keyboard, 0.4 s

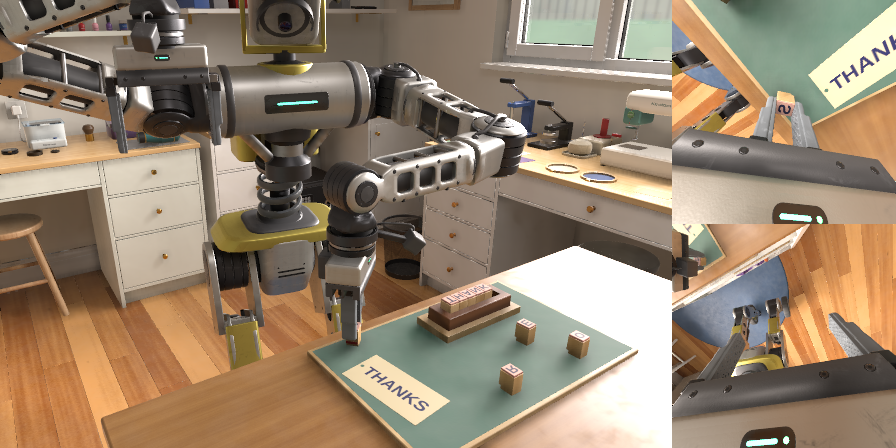R -224 151 712, 0 100 0, -93 0 -36, 110. L 20 416 669, 0 100 0, -25 0 -97, 21. Base. Camera 1314, 0 36 93, 100 1 0

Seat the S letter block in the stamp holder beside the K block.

L> d5 r41 w2 e3 x21
